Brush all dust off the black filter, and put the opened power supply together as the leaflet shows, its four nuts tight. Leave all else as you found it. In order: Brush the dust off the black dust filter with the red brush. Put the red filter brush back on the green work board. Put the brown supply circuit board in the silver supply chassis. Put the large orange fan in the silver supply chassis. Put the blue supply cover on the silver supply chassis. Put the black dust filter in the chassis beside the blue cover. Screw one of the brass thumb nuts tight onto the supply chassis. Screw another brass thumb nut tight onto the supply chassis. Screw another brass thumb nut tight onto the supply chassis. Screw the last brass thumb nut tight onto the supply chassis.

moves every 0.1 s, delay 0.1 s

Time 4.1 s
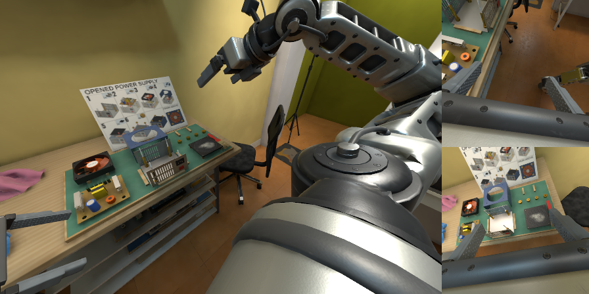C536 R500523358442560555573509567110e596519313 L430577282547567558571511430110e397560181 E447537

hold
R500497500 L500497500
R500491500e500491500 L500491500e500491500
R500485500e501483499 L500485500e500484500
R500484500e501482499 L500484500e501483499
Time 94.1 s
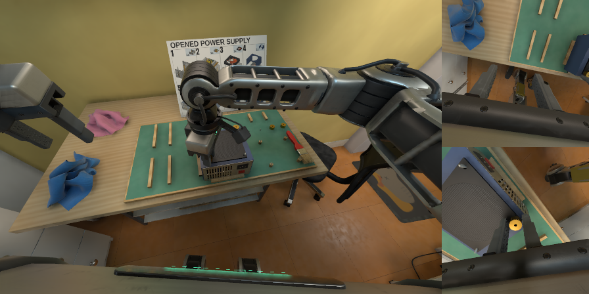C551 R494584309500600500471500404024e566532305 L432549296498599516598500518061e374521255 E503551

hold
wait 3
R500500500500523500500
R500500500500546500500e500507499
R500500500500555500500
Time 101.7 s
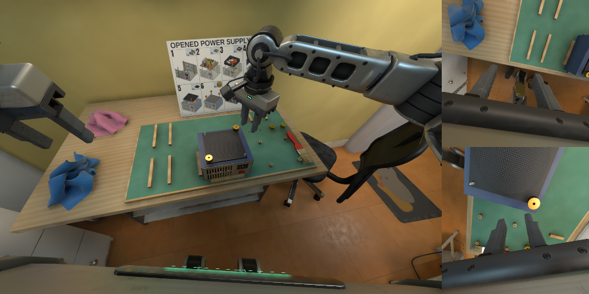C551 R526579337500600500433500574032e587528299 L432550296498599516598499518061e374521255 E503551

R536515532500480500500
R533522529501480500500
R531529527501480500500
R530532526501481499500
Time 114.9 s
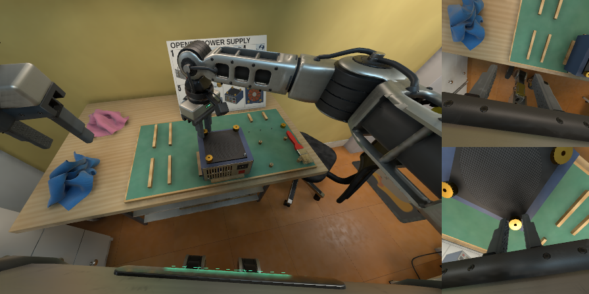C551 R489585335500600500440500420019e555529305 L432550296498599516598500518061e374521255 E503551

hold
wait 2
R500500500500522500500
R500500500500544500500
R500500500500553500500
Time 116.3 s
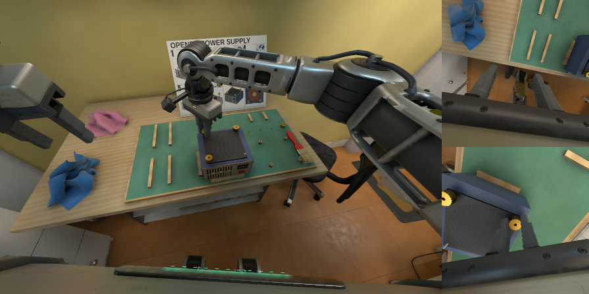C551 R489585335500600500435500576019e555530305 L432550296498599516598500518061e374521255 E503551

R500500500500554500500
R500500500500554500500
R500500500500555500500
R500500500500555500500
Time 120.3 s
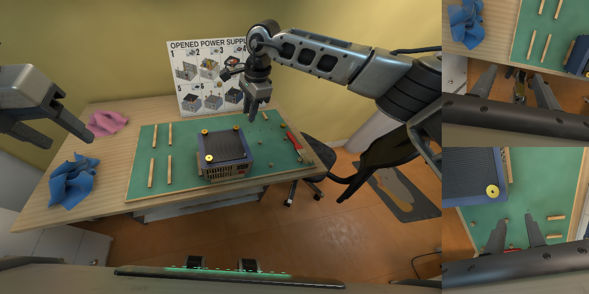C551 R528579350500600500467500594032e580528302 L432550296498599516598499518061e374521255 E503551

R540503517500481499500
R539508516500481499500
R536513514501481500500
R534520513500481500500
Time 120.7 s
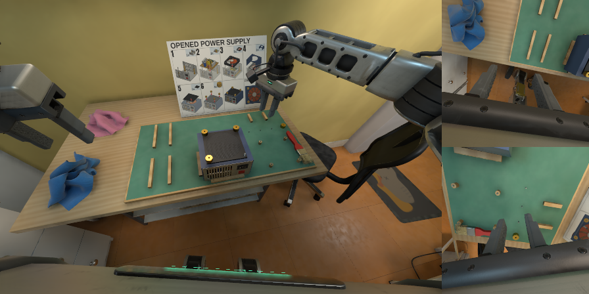C551 R545581356500600500442500581032e587529299 L432550296498599516598499518061e374521255 E503551

R532525513500480500500
R531528513500480500500
R531528512501481500500
R529526511501482500500
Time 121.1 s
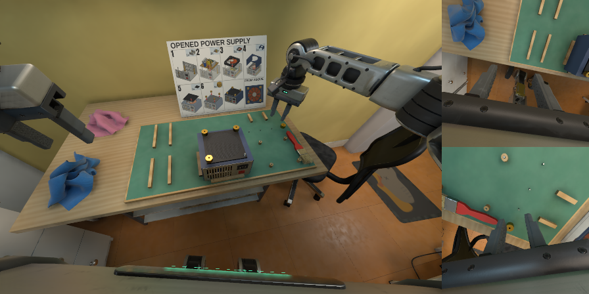C551 R558592362500600500421500562032e590533297 L432550296498599516598499518061e374521255 E503551

R526523510500484500500
R518517507500488499500
R511511504500493499500
hold
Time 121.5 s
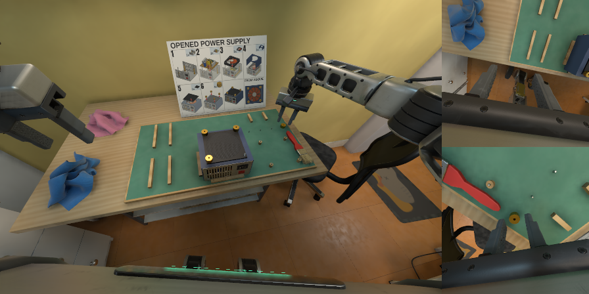C551 R568601365500600500411500545032e590537297 L432550296498599516598500518061e374521255 E503551

R501501501501499500500
hold
R500500500500500500500
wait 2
R500502501
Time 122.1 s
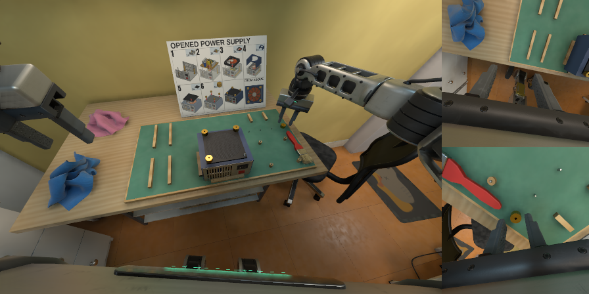C551 R569601365500600500410500543032e590537297 L432550296498599516598500518061e374521255 E503551

R500505501
R500510500
R500513500
R500512500
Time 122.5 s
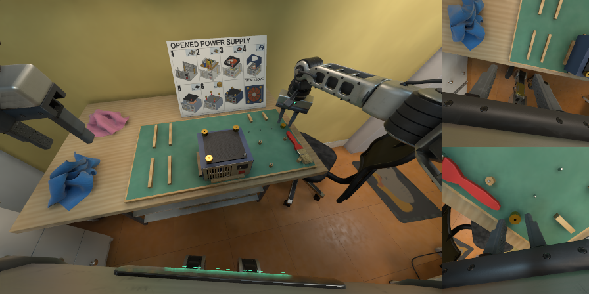C551 R569603366500600500410500543032e589538297 L432550296498599516598500518061e374521255 E503551

R500508500
hold
hold
R500500500500500500468
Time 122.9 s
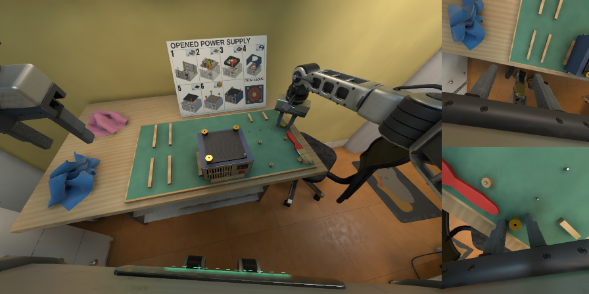C551 R569607366500600500410500543032e588540297 L432550296498599516598500518061e374521255 E503551

hold
hold
hold
R500499500
R500496500
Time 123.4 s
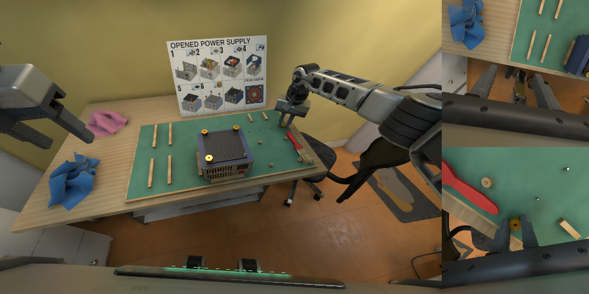C551 R569607366500600500410500543019e588540297 L432550296498599516598500518061e374521255 E503551

R499490500500499500500
R498478498500496500500
R496466495500493500500
R493456492500489501500
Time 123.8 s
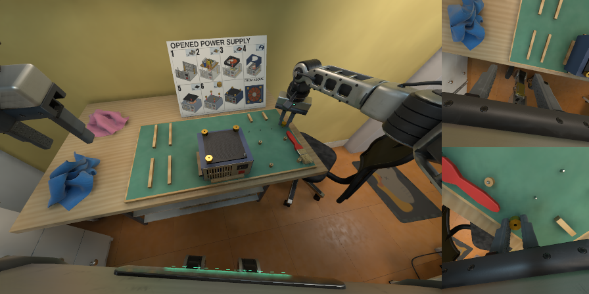C551 R568602365500600500409500541019e590538297 L432550296498599516598500518061e374521255 E503551

R490451489500485501500
R485455484499483500500
R480464478499482499500
R472478471499481500500
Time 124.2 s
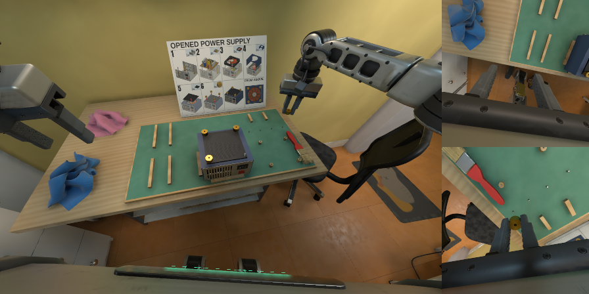C551 R564583361500600500402500522019e595529295 L432550296498599516598500518061e374521255 E503551

R467489465500481500500
R463497461500482500500
R461499460499482500500
R460501459499481501500
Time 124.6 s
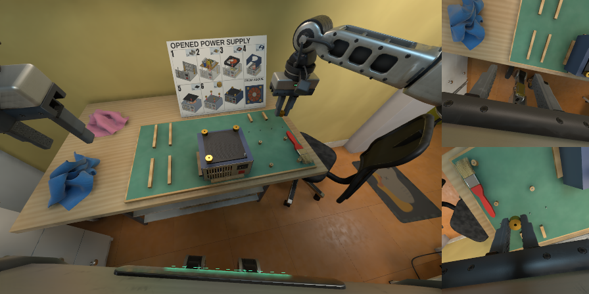C551 R553577349501600501400501498019e599527293 L432550296498599516598500518061e374521255 E503551

R460501459499481501500
R461501459500482500500
R461500460500482500500
R463501463499483500500
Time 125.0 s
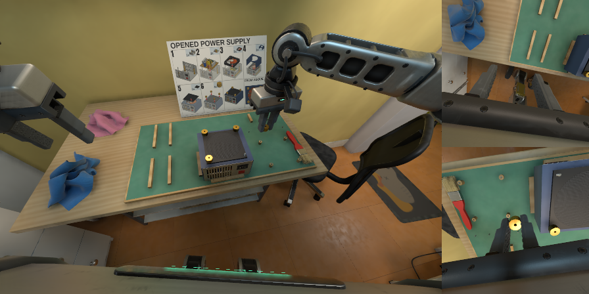C551 R534577330500600501405500468019e596528294 L432550296498599516598500518061e374521255 E503551

R467500467499484500500
R477500475500488500500
R486500484500491501500
R493500493499483501500
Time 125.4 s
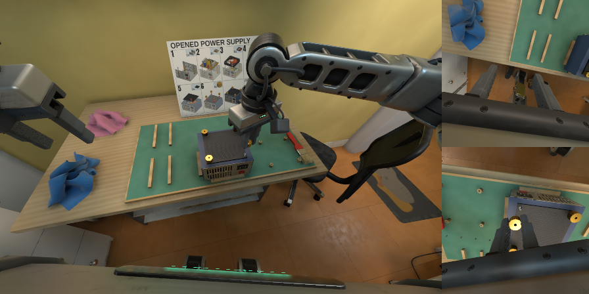C551 R520577316501600501415501447019e590528298 L432550296498599516598500518061e374521255 E503551

R498500498499472500500
R500500501500466500500
R500500501500467500500
R500500500500479500500
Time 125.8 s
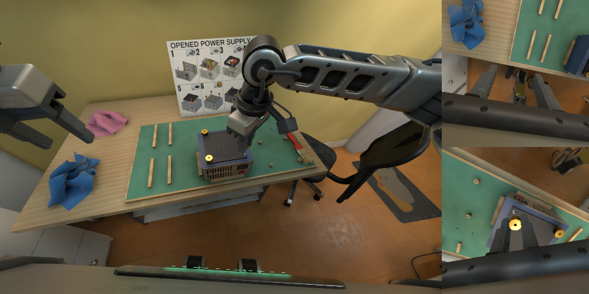C551 R519577314500600500439500421019e589528298 L432550296498599516598500518061e374521255 E503551

R500500500
hold
hold
R501502500501500500500
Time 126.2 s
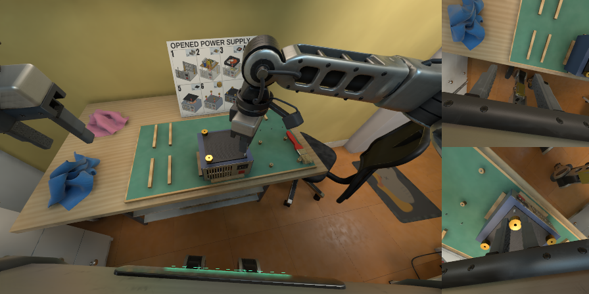C551 R518577314500600500455500411019e589528299 L432550296498599516598500518061e374521255 E503551

R502504499
R503507499
R503509499
R502510499
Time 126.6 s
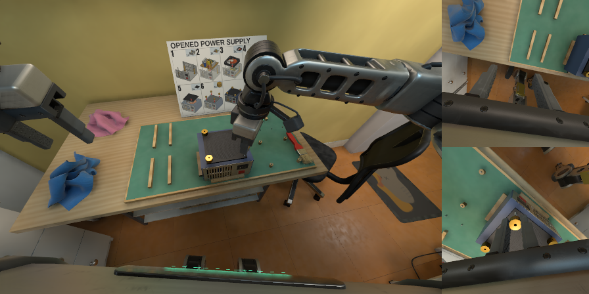C551 R519579314500600501455501411019e590529298 L432550296498599516598499518061e374521255 E503551

R500509499
R500508500
R500507500
R500505500
